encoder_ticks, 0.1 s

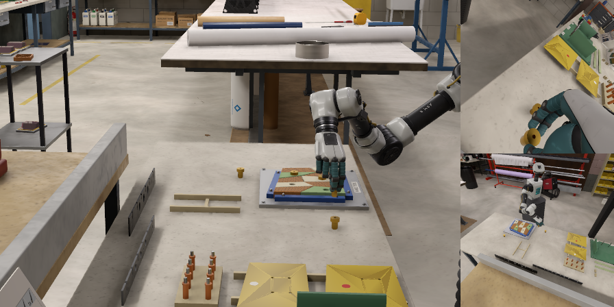R joints 49 36 91 57 -98 -28, 586 -375 868, 1 0 -100, 79 61 0, 18, tips 15 30 124, 23 64 125, 6 62 126, -10 41 62, -21 40 56. Torso joints 210. Base. Camera 2320 410 1473, -81 -52 -27, -54 84 1
2603,2457,3088,2701,931,1734,18,15,30,124,23,64,125,6,62,126,-10,41,62,-21,40,56,210,0,0,2048

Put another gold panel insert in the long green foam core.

2538,2594,3115,2899,942,1651,4,15,33,123,24,62,125,6,60,125,-10,41,62,-21,40,56,210,0,0,2048
